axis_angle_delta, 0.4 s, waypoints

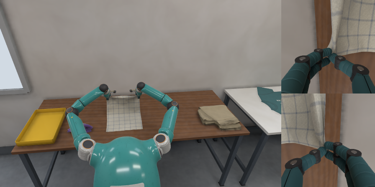R 724 -136 998, 69 6 -72, 72 5 69, 0, tips 0 -12 144, 12 0 146, -12 0 146. L 722 131 1001, 69 -6 -72, -72 6 -69, 0, tips 0 10 145, 12 0 146, -12 -3 147. Base. Camera -706 -11 1877, 85 -9 -52, -11 -99 0

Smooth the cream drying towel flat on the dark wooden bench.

right position: 3.8 -0.2 -4.1; rotation: -0.15 0.77 -0.62 4.5; thumb: 0.0 2.4 -1.3; index: 0.0 -1.9 -1.1; middle: 0.0 -2.0 -1.2
left position: 3.8 0.1 -4.0; rotation: 0.06 0.79 0.61 4.4; thumb: 0.0 -2.6 -1.5; index: 0.0 1.9 -1.1; middle: 0.0 2.0 -1.1
